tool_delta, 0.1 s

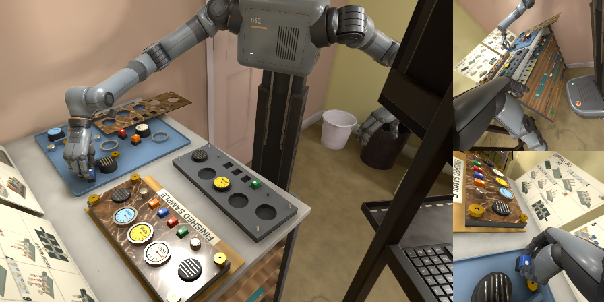R -418 609 700, 0 100 0, -6 0 -100, 12, tips 16 30 123, 25 65 125, 6 52 123, -13 40 61. L 496 531 800, 0 100 0, 100 0 8, 96, tips 17 13 122, 29 -106 123, 6 -107 125, -18 -107 121. Base. Camera 1533, 1 60 80, 100 -1 0

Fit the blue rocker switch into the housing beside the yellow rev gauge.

R505499479500500497488t502513496i499489497m500497498r500501497 L500500500 B500500500
